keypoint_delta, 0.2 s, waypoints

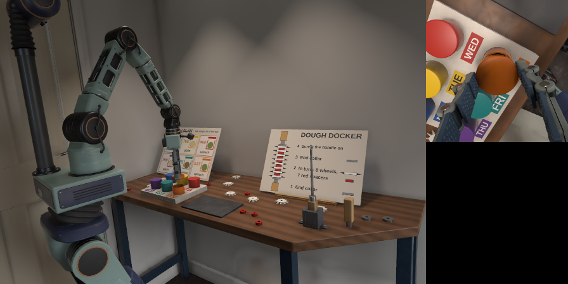R -191 353 1307, 1 100 0, 3 0 -100, 56. Base. Camera 472, -1 17 99, 100 8 0

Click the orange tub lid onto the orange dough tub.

R499501499497501492497501508 B500500500
